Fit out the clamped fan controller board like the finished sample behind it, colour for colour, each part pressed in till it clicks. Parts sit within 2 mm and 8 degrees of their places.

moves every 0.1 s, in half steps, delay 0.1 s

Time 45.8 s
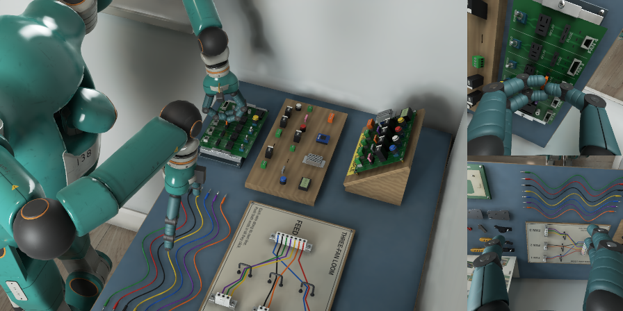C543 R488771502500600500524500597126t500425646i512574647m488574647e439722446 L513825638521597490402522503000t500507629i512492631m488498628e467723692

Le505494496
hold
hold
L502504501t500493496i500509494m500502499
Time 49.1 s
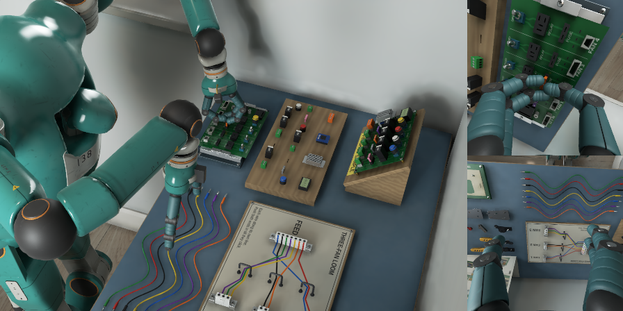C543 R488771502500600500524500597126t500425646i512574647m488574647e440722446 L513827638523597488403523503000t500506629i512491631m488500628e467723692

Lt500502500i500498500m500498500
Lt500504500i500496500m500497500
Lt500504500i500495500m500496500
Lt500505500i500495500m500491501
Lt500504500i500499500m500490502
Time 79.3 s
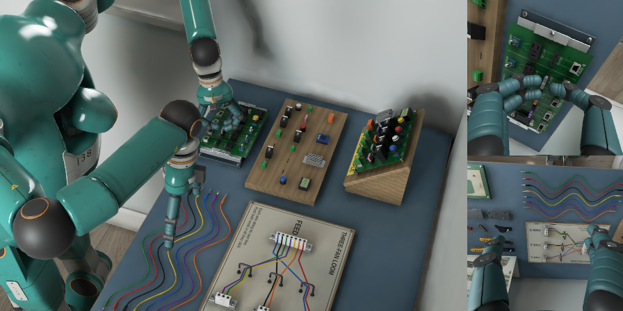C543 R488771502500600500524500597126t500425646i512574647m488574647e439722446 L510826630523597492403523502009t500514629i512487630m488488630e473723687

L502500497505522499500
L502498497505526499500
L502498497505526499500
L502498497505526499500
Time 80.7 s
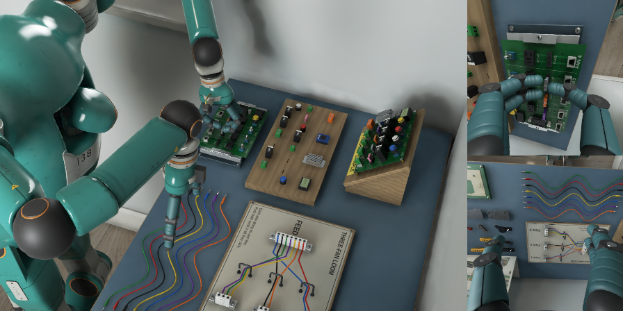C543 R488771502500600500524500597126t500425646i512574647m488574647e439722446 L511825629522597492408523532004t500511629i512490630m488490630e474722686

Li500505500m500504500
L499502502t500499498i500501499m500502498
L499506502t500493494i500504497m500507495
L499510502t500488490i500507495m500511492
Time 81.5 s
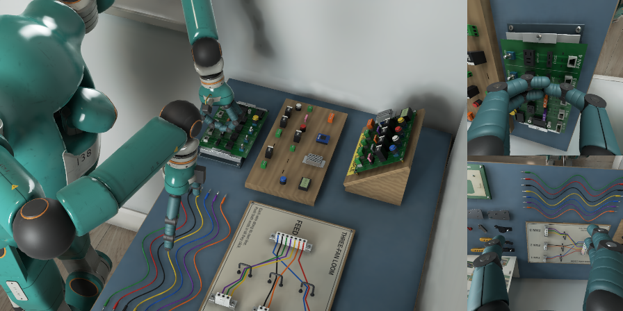C543 R488771502500600500524500597126t500425646i512574647m488574647e439722446 L511826629522597492409524533000t500507628i512498627m488490630e474722686

hold
L496512502
hold
hold
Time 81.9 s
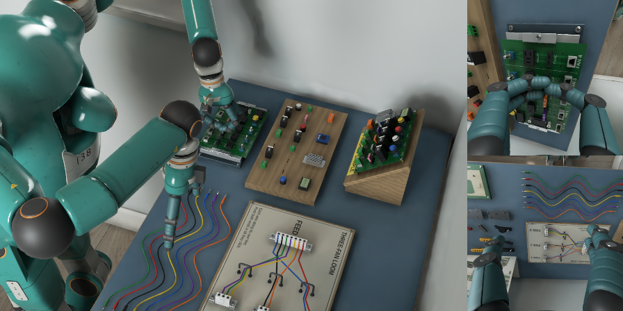C543 R488771502500600500524500597126t500425646i512574647m488574647e439721447 L511826629523597492409524533000t500507628i512499627m488491630e474721686

L496514502
L494516503
L494518503
L494520503
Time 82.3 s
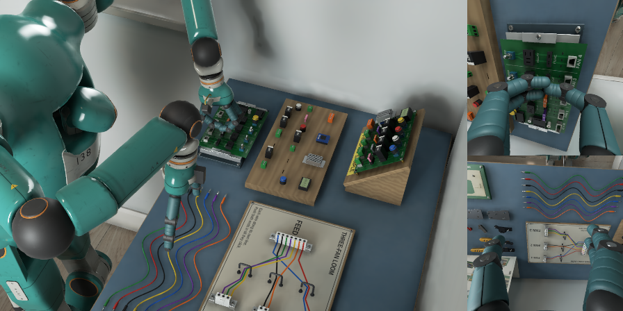C543 R488771502500600500524500597126t500425646i512574647m488574647e439721447 L511826629523597492409524533000t500507628i512499627m488490630e474722686

hold
L495520504
Lt500488491m500515493
hold
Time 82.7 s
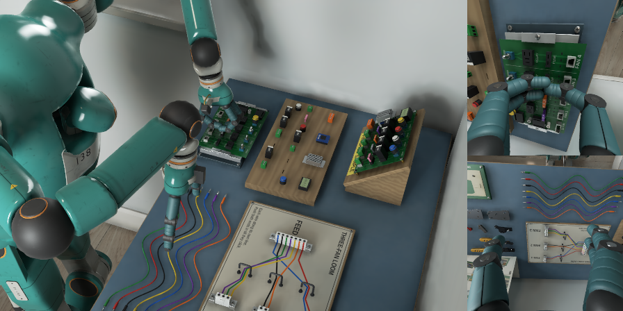C543 R488771502500600500524500597126t500425646i512574647m488574647e439722447 L511826629523597492409524533000t500507628i512499626m488490630e474722686

hold
L495520504
L495524504
hold
L497526505
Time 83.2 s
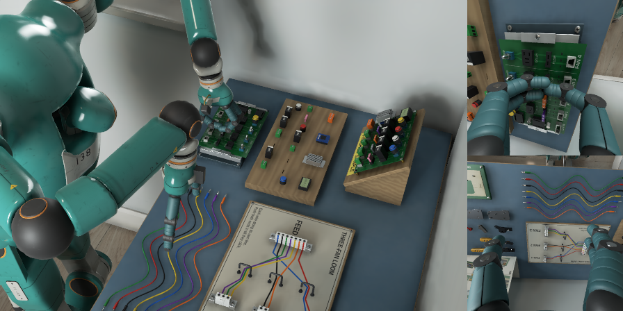C543 R488771502500600500524500597126t500425646i512574647m488574647e439721447 L510827629523597492409524533000t500507627i512498626m488490630e474722686

Lt500489493i500505498m500514494
Lt500491495i500503500m500512496
Lt500493497i500501501m500510497
Lt500496498i500499502m500508498
L498518503t500498500i500497503m500506499
L499510502500500500500t500499501m500505500
L500500500
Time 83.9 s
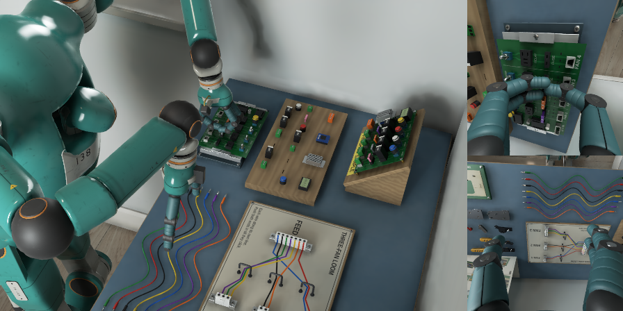C543 R488771502500600500524500597126t500425646i512574647m488574647e439722447 L510827629523597492409524533000t500507627i512498626m488490629e474722686

L500498500i500497503
Li500499501m500503499
Lt500499499i500501499m500501499
Lt500500499i500500499m500499499
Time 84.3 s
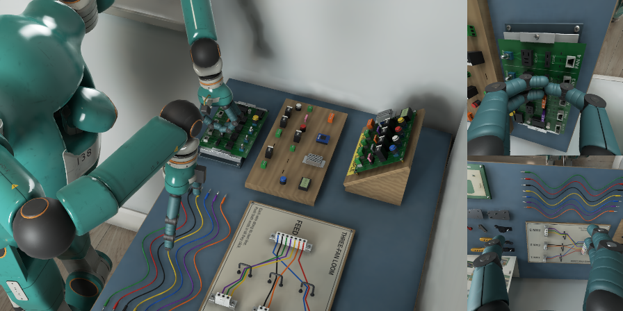C543 R488771502500600500524500597126t500425646i512574647m488574647e439721446 L511827629523597492409524533000t500508629i512496628m488491631e474722686

Lt500502499i500499499m500497499
Lt500504499i500497499m500496499
Lt500505500i500494500m500496500
Lt500504501i500493502m500498501
Lt500503501i500494503
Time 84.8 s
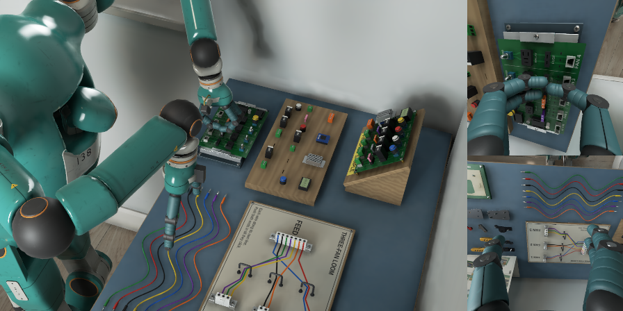C543 R488771502500600500524500597126t500425646i512574647m488574647e439721447 L510827629523597492409524533003t500511628i512494627m488488630e474722686

Lt500502501i500496503
hold
Li500498501
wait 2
L500490500
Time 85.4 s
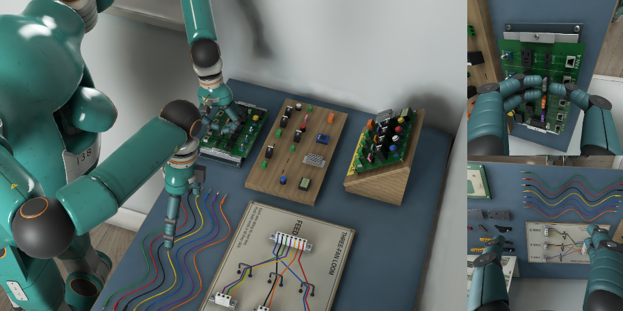C543 R488771502500600500524500597126t500425646i512574647m488574647e439721447 L511827629523597492409524533009t500514629i512487630m488487631e474722686

L504480500
L525476508501500505500
L548478517505500512500
L572484524505500515500
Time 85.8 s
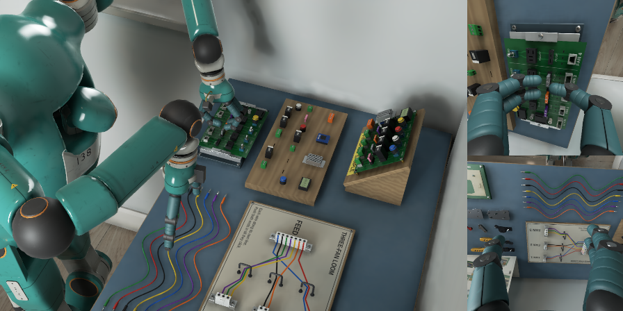C543 R488771502500600500524500597126t500425646i512574647m488574647e439721447 L513823630522597492408523533010t500514629i512487630m488487631e473720686

L588490529505500512500
L596496531505500512500
L596500531505500512500e543512458
L597504532503500511500e546520453
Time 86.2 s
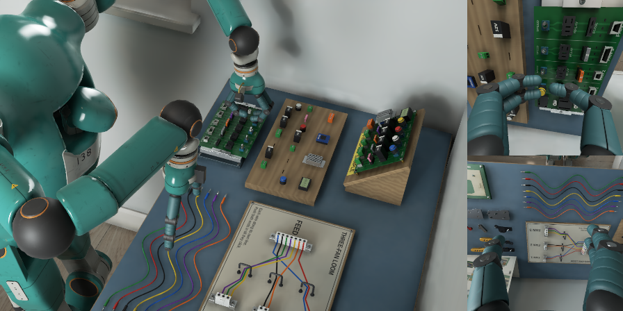C543 R488771502500600500524500597126t500425646i512574647m488574647e439721447 L530820636512599495407513533010t500514629i512487630m488487631e479720681

L600506531504500509500
L593510532504500509500
L588514531506500510500
L577516527507500509500
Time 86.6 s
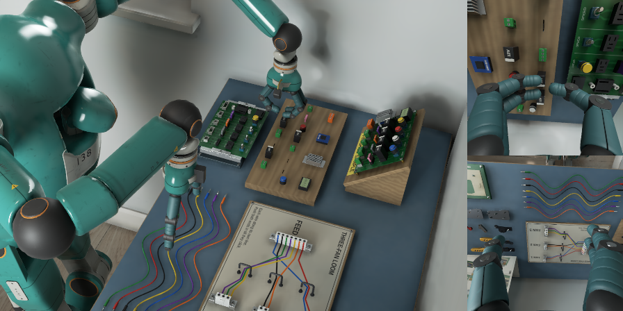C543 R488771502500600500524500597126t500425646i512574647m488574647e439721446 L551822642503600498406504534010t500514629i512487630m488487631e489727670

L565516520505500508500
L548518517503500506500
L531520511504500505500
L517514507503498502500
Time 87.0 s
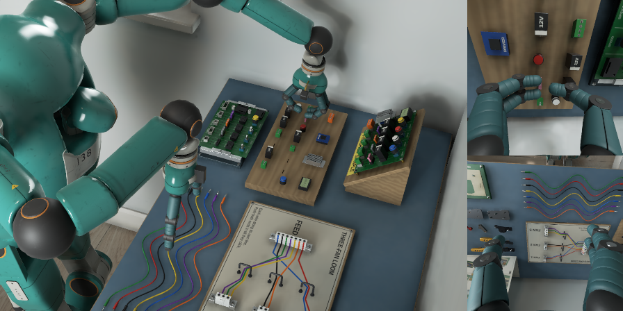C543 R488771502500600500524500597126t500425646i512574647m488574647e439722446 L564825647495600500406496534010t500514629i512487630m488487631e498741655

L507506504
hold
hold
hold
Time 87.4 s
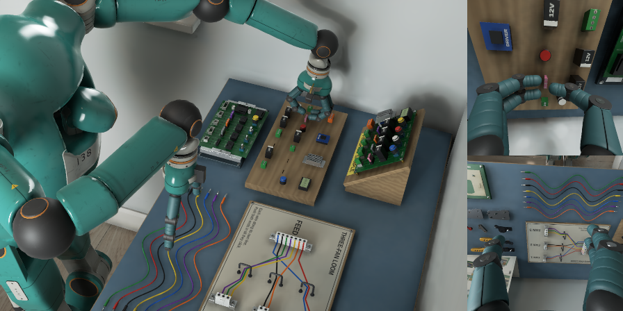C543 R488771502500600500524500597126t500425646i512574647m488574647e439721446 L566827648494600502406494533010t500514629i512487630m488487631e499745650

L499506502
L499512502
L499512502
L500508500
L500504500
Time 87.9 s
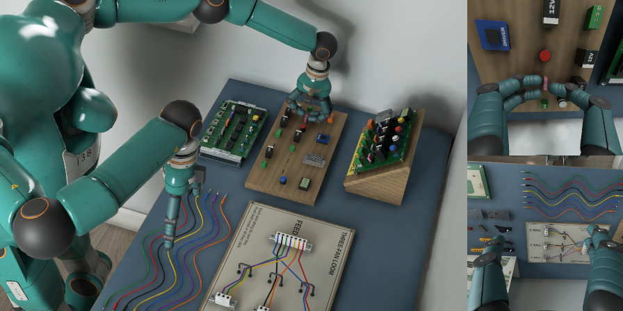C543 R488771502500600500524500597126t500425646i512574647m488574647e439722446 L566829648494600502406494533010t500514629i512487630m488487631e499747650

hold
Lt500496500i500504500m500504500
Lt500495500m500505500
Lt500495500i500505500m500505500
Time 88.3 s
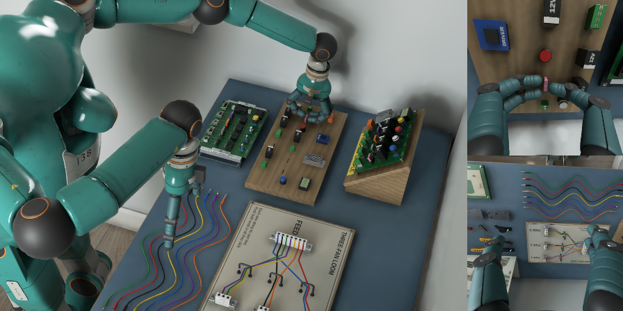C543 R488771502500600500524500597126t500425646i512574647m488574647e439722446 L566829648494600502406494533007t500512629i512488630m488488631e499747650

Lt500496500i500505500m500505500
Lt500497500i500505500m500505500
Lt500500499i500500499m500501499
Lt500498498i500501499m500502498
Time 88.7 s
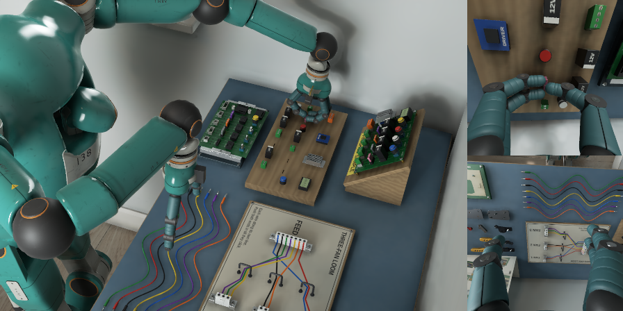C543 R488771502500600500524500597126t500425646i512574647m488574647e439722446 L566829648495600502406494533000t500509630i512493631m488493631e499747650

hold
Lt500497498i500502499
Lt500496498i500503499m500503499
hold
Lt500495497m500504498
hold
Lt500494497i500504498
L500498500
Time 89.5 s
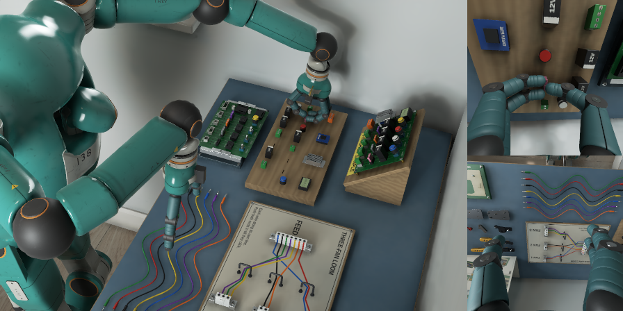C543 R488771502500600500524500597126t500425646i512574647m488574647e439722446 L566829648494600502406494533000t500509629i512492630m488493631e499747650

L500492500
L500486500
L500484500t500494496i500505497m500505497
L497480498
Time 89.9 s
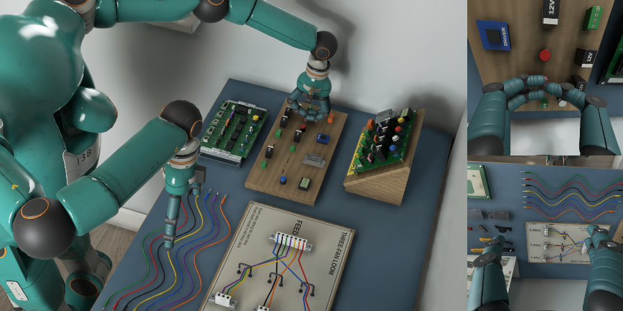C543 R488771502500600500524500597126t500425646i512574647m488574647e439722446 L566828648494600502406494533000t500509630i512492631m488493631e499746650

L491474495
L474472489e490446536
L450472478
L429478467
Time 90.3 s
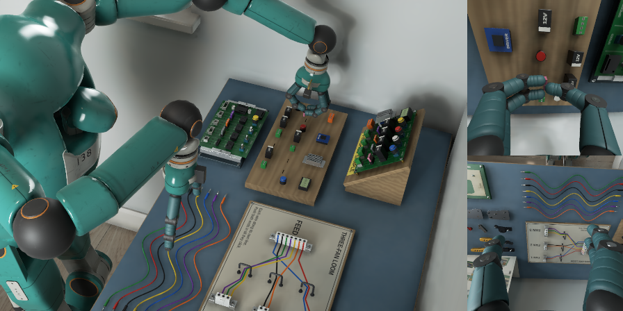C543 R488771502500600500524500597126t500425646i512574647m488574647e439722446 L562822646495600502406494533000t500509630i512492630m488493631e496734659

L414484461
L404492457
L402496454
L402502454e478466526
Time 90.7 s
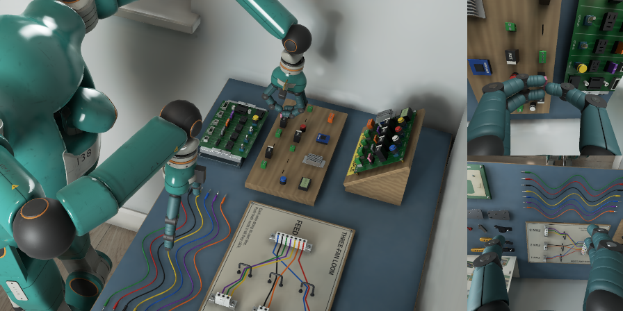C543 R488771502500600500524500597126t500425646i512574647m488574647e439722446 L546819639495600502406495533000t500509630i512492630m488493631e491725667

L400504453
L402508454
L405508456
L413512462501500503500
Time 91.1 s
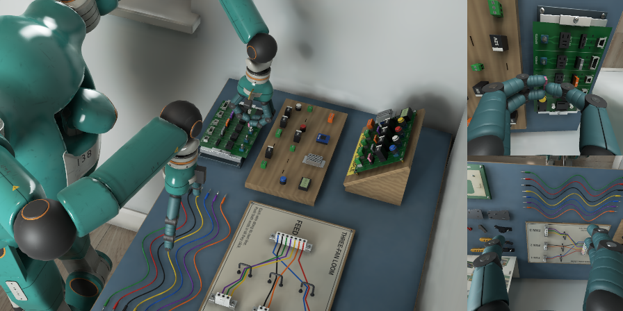C543 R488771502500600500524500597126t500425646i512574647m488574647e440722446 L525820629495600502406495533000t500509630i512492630m488493631e486719673

L429514467
L451514476e505498491
L470514484
L485508491
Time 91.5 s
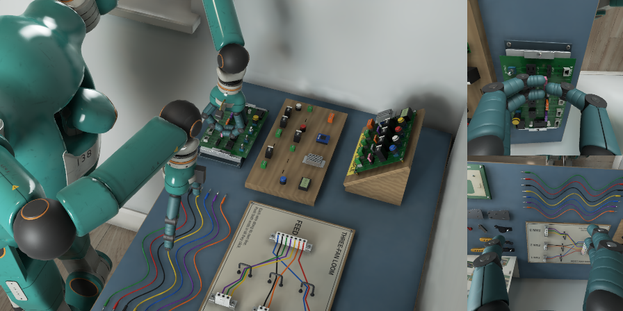C543 R488771502500600500524500597126t500425646i512574647m488574647e439722446 L510823622495600502406494533000t500509630i512492630m488493631e486718673

hold
hold
hold
L502502501497500501500
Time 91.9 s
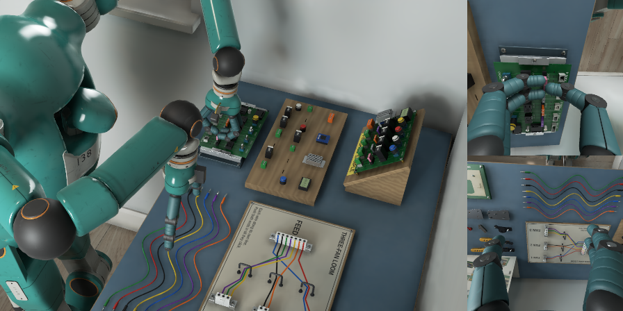C543 R488771502500600500524500597126t500425646i512574647m488574647e439722446 L508824621494600502406494533000t500509630i512492630m488493631e486719672

L502504501497498501500
L500506500499498502500
L500504500
L500504500
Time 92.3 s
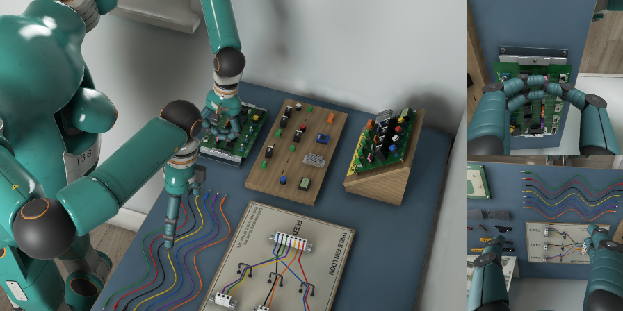C543 R488771502500600500524500597126t500425646i512574647m488574647e439722446 L508825621493600501406493533000t500509630i512492630m488493631e486719672

L500504500498500499500
L499504502497500494500
L499504502496500486500
L496504502493500477500
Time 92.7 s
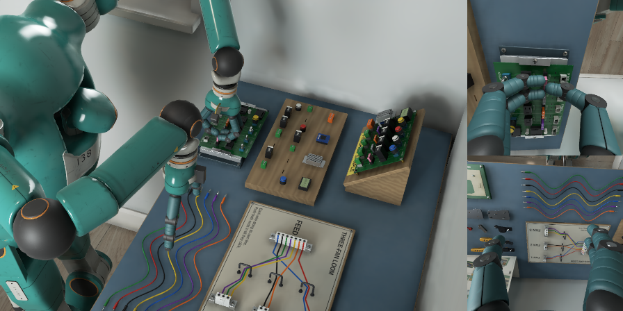C543 R488771502500600500524500597126t500425646i512574647m488574647e439722446 L508825621497600499406497533000t500509629i512492630m488493631e486719673

L496504502490500471500
L496504502490500471500
L497502501489500475500
L500502500493500484500
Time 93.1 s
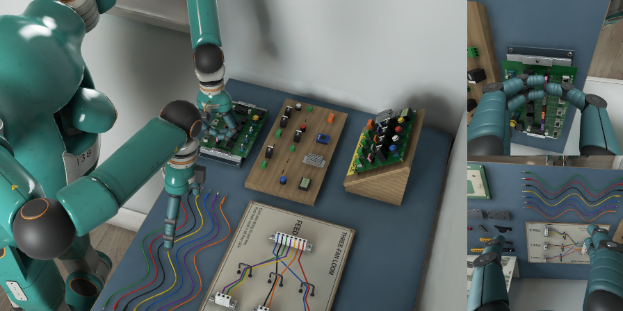C543 R488771502500600500524500597126t500425646i512574647m488574647e439722446 L508825621517598493407518532000t500508629i512492630m488493631e481720679

Lt500496498i500504498m500504498
hold
hold
L500504500t500498499i500503498m500503499
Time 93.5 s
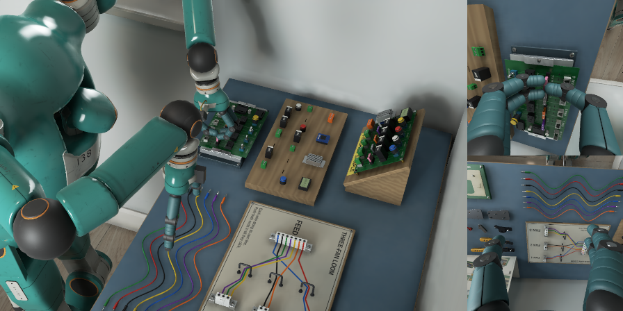C543 R488771502500600500524500597126t500425646i512574647m488574647e439722446 L508825621521597491408523532000t500508629i512492631m488492631e479721681

L499506502
L499508502
L499510502
hold
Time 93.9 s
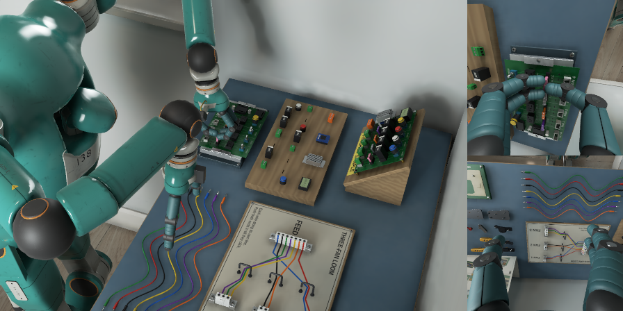C543 R488771502500600500524500597126t500425646i512574647m488574647e439722446 L508825621521597490408523532000t500508628i512492630m488493631e479721681

hold
L496512502
L496514502
L496516502
L496518502
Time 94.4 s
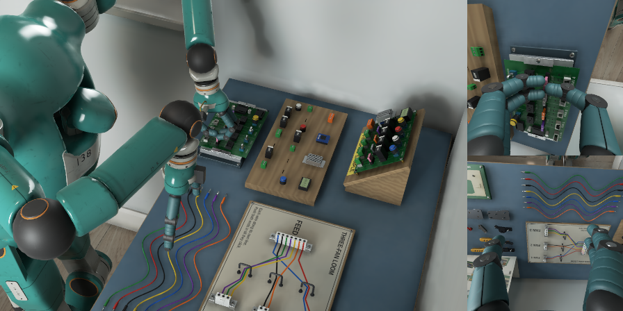C543 R488771502500600500524500597126t500425646i512574647m488574647e439722446 L508826621522597490408524532000t500508628i512492630m488492630e479721681

hold
hold
L498516503
L501518503
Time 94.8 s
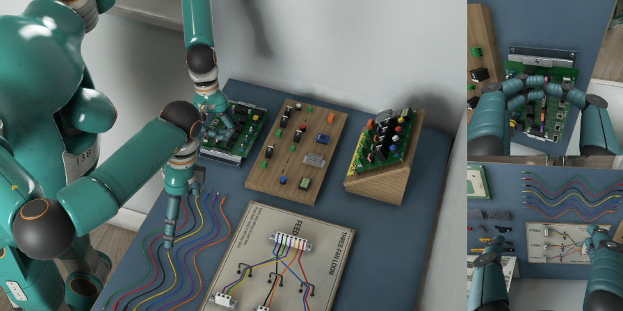C543 R488771502500600500524500597126t500425646i512574647m488574647e439722446 L508826621522597490408524532000t500509628i512492629m488492630e479721681

L501520503
L498522503
Le510504492
hold
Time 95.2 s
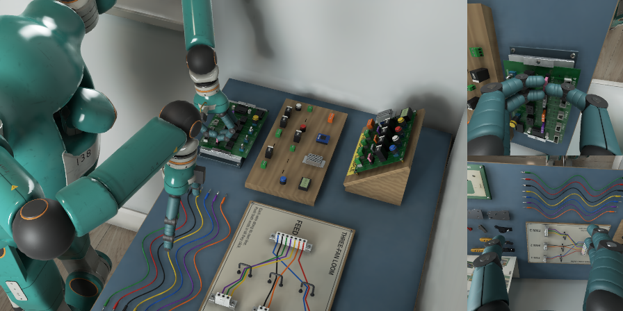C543 R488771502500600500524500597126t500425646i512574647m488574647e439722446 L508827621522597490408524532000t500509627i512491629m488492629e479722681

hold
L498522503
L498524503
hold
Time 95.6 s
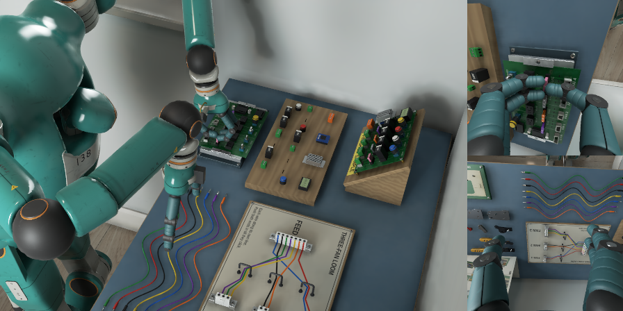C543 R488771502500600500524500597126t500425646i512574647m488574647e439722446 L508827621522597490408524532000t500509628i512491628m488492629e480721681

hold
hold
hold
L498506503
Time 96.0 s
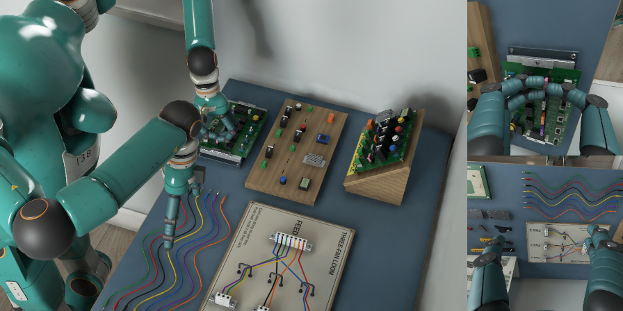C543 R488771502500600500524500597126t500425646i512574647m488574647e439722446 L508828621522597490408524532000t500509628i512491627m488493630e480722680

L501500503500500500500
L502500501
Lt500498499i500502500m500502499
Lt500499500i500501500m500500499
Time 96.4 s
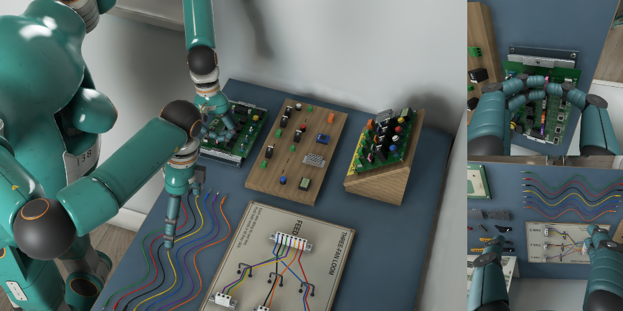C543 R488771502500600500524500597126t500425646i512574647m488574647e439722446 L508827621522597490408524532000t500509629i512492629m488493631e480721681

Lt500501500i500499499m500499500
Lt500502500i500497499m500497500
Lt500504499i500496499m500496500
Lt500503500i500497500
